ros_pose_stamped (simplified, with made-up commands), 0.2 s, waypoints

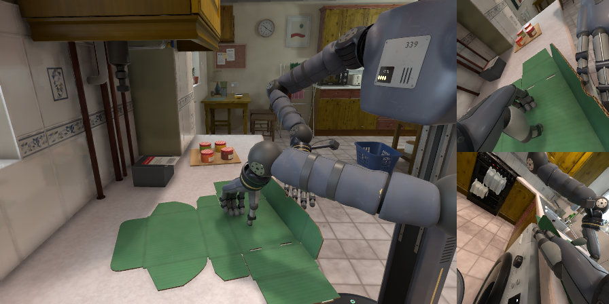R 306 -52 916, 10 22 -97, 43 87 24, 29, tips 55 104 74, 27 143 97, 5 153 102, -18 145 97, -40 122 83. L 500 -14 928, 1 0 -100, -22 98 0, 35, tips 15 -22 125, 21 -72 126, 4 -72 126, -12 -73 122, -27 -74 109. Base. Camera 680 547 1305, -22 -92 -32, -97 24 -1
right_pose: {position: {x: 0.3060, y: -0.0523, z: 0.9160}, orientation: {x: 0.225, y: 0.967, z: 0.117, w: 0.025}}
right_gripper: {position: 0.0293}
right_thumb: {thumb_x: 0.0551, thumb_y: 0.1039, thumb_z: 0.0741}
right_index: {index_x: 0.0266, index_y: 0.1432, index_z: 0.0966}
right_middle: {middle_x: 0.0047, middle_y: 0.1531, middle_z: 0.1022}
right_ring: {ring_x: -0.0178, ring_y: 0.1451, ring_z: 0.0974}
right_little: {little_x: -0.0397, little_y: 0.1215, little_z: 0.0835}
left_pose: {position: {x: 0.5005, y: -0.0138, z: 0.9278}, orientation: {x: -0.108, y: 0.994, z: 0.001, w: 0.004}}
left_gripper: {position: 0.0354}
left_thumb: {thumb_x: 0.0146, thumb_y: -0.0216, thumb_z: 0.1245}
left_index: {index_x: 0.0207, index_y: -0.0718, index_z: 0.1255}
left_middle: {middle_x: 0.0039, middle_y: -0.0722, middle_z: 0.1257}
left_ring: {ring_x: -0.0124, ring_y: -0.0726, ring_z: 0.1217}
left_little: {little_x: -0.0275, little_y: -0.0742, little_z: 0.1092}
base: {forward: 0.0000, left: 0.0000, turn_left: 0.000}

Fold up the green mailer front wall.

right_pose: {position: {x: 0.3096, y: -0.0530, z: 0.9159}, orientation: {x: 0.227, y: 0.966, z: 0.119, w: 0.025}}
right_gripper: {position: 0.0292}
right_thumb: {thumb_x: 0.0555, thumb_y: 0.1035, thumb_z: 0.0742}
right_middle: {middle_x: 0.0048, middle_y: 0.1531, middle_z: 0.1022}
right_ring: {ring_x: -0.0179, ring_y: 0.1450, ring_z: 0.0975}
right_little: {little_x: -0.0428, little_y: 0.1242, little_z: 0.0799}
left_pose: {position: {x: 0.4997, y: -0.0106, z: 0.9135}, orientation: {x: -0.108, y: 0.994, z: 0.009, w: -0.001}}
left_thumb: {thumb_x: 0.0131, thumb_y: -0.0242, thumb_z: 0.1243}
left_index: {index_x: 0.0211, index_y: -0.0786, index_z: 0.1266}
left_middle: {middle_x: 0.0044, middle_y: -0.0701, middle_z: 0.1259}
left_ring: {ring_x: -0.0124, ring_y: -0.0727, ring_z: 0.1217}
left_little: {little_x: -0.0274, little_y: -0.0747, little_z: 0.1095}
base: {forward: -0.0001, left: 0.0000, turn_left: 0.000}
